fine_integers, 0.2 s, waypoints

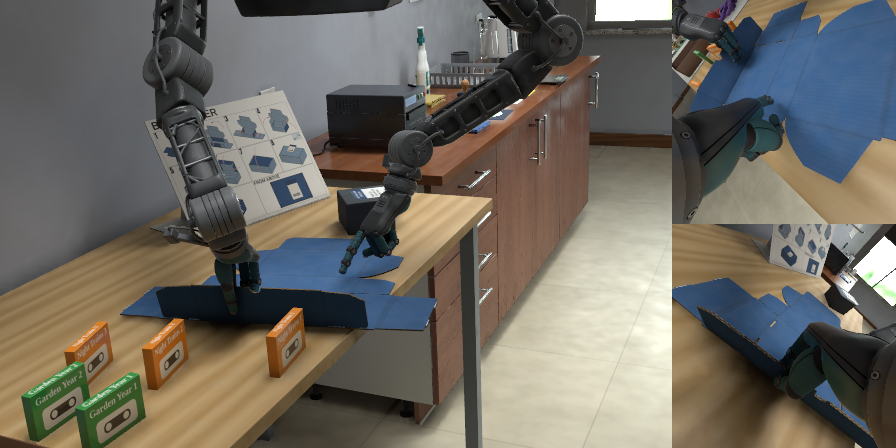R 424 -57 41, 3 -1 -100, -99 -14 -3, 0, tips 16 33 122, 21 47 124, 4 46 124, -12 42 118. L 151 149 27, -14 16 -98, -76 62 21, 0, tips 26 -84 87, 27 -143 97, 5 -40 64, -10 -37 58. Base. Camera 1730 561 644, -90 -29 -31, -29 96 -7
42388,-5740,4083,-23689,20508,-487,0,1578,3329,12243,2111,4685,12448,404,4587,12358,-1151,4159,11751,15069,14944,2694,13155,-27711,-3142,0,2603,-8380,8720,2700,-14343,9678,505,-3994,6355,-1021,-3724,5839,0,0,0

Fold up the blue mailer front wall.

42408,-5721,4053,-23645,20513,-522,0,1583,6225,10943,1783,2549,11236,456,4297,12222,-901,3361,11174,15034,14784,1937,13271,-27647,-3138,0,2612,-8401,8755,2701,-14342,9681,506,-3947,6399,-1025,-3671,5883,0,0,-5
